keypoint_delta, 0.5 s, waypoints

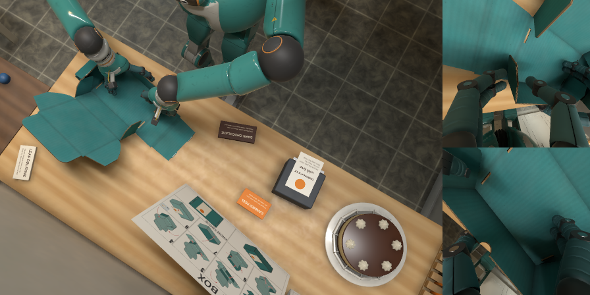R -301 1069 446, 25 96 -12, -96 22 -20, 118, tips 0 -68 146, 12 67 147, -12 67 147. L -206 1045 365, -31 94 16, -87 -35 35, 31, tips 0 25 145, 12 -23 147, -12 -24 146. Base. Camera 1105, -1 98 21, 100 1 0

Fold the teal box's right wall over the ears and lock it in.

R494509499510493504503504502t500501500i500500500m500511496 L535514485449445530424469534t500500500i500500500m500500500
